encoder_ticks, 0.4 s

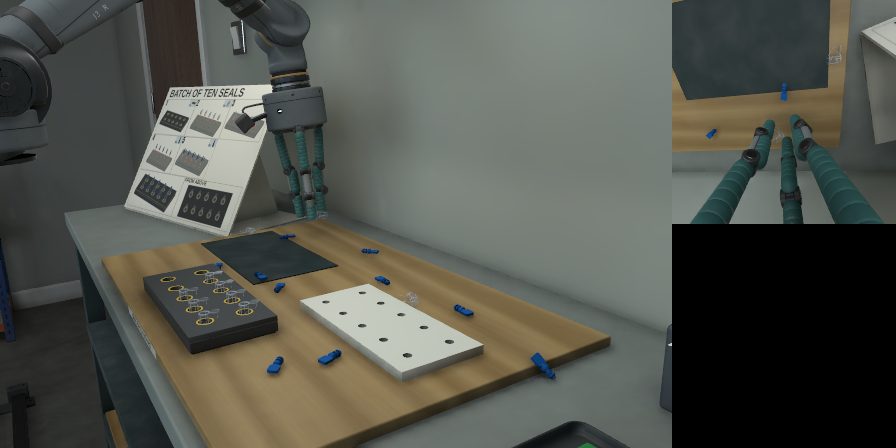R joints 18 -38 47 76 -26 65 -30, 651 72 59, 7 -10 -99, -59 80 -12, 27. Torso joints 763. Base. Camera 223 -794 278, 47 85 -25, 87 -49 -4
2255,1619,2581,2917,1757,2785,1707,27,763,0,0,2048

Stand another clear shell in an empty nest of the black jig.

2264,1532,2497,3082,1599,2785,1507,25,763,0,0,2048
